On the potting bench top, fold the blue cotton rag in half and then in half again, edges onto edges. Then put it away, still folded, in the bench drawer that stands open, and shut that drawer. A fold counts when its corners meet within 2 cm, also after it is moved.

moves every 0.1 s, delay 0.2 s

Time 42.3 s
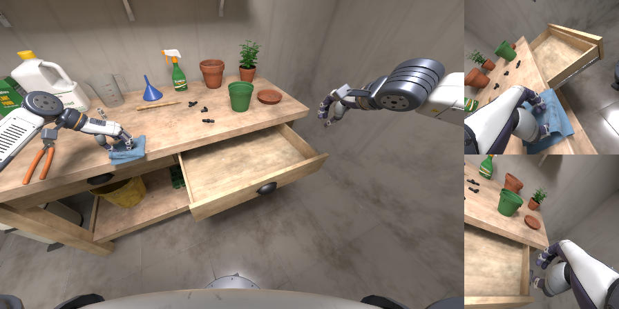C547 R576574361499598521495479598022t515528624i524565625m506565625r490540566l478540559e634532265 L393605353499600502412500453027t515474625i524432625m506432625r490460566l478461560e366570264

L500506493500493500500
L500504495500494500500
hold
L500501499
L500501500
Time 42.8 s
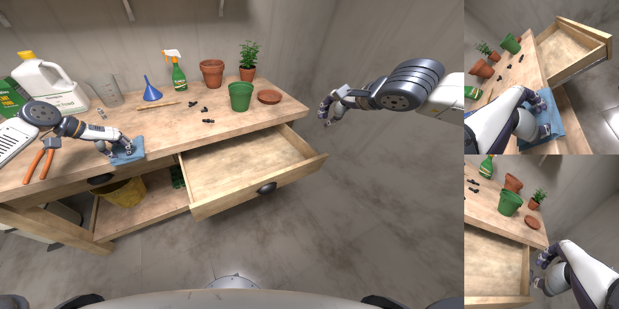C547 R576574361499598521495479598022t515528624i524565625m506565625r490540566l478540559e634533265 L393607350499600502418500443027t515474625i524432625m506432625r490460566l478461560e364568258

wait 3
L500497500
L500494499e499495500
L500489499e499494500
L500485499500499500500e499494499
L500479499501495498500
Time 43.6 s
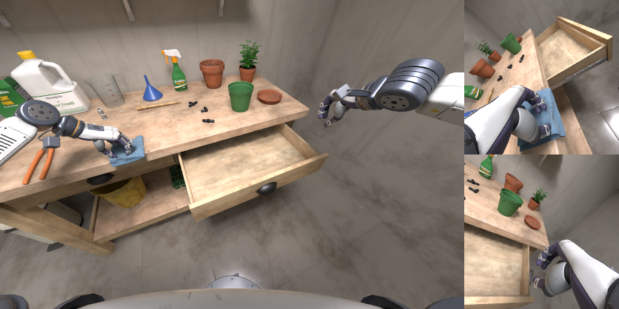C547 R576574361499598521495479598022t515528624i524565625m506565625r490540566l478540559e634532265 L393605350499600502418500443027t515474625i524432625m506432625r490460566l478461560e363567258

L499474500502491497500
L497470502503488495500
L496468503503486495500
L497474502503488496500
L498480502502491497500
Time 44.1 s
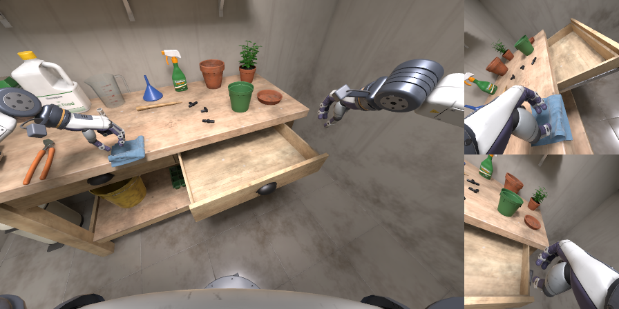C547 R576574361499598521495479598022t515528624i524565625m506565625r490540566l478540559e634533265 L392592350505600505428507431027t515474625i524432625m506432625r490460566l478461560e362563255

L500490501501496498500
hold
L500500500
hold
L500500499500499500500t500506500i500494500m500494500
L500501498502496499500t500517500i500484500m500483500
